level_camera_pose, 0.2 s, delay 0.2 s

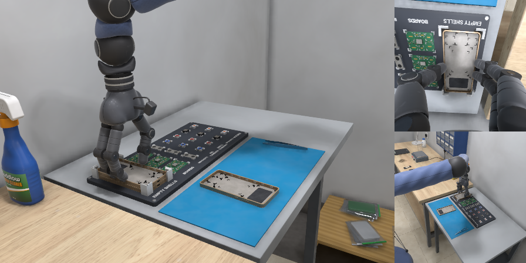R -167 359 734, 1 100 0, -55 1 -84, 59, tips 0 -42 177, 15 40 178, -15 40 178. Base. Camera 407, -1 36 93, 100 4 0
R458590434501600500445501416059t500500500i500500500m500500500 B500500500

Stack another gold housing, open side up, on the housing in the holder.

R458589434501600500445501416061i500501500m500503501
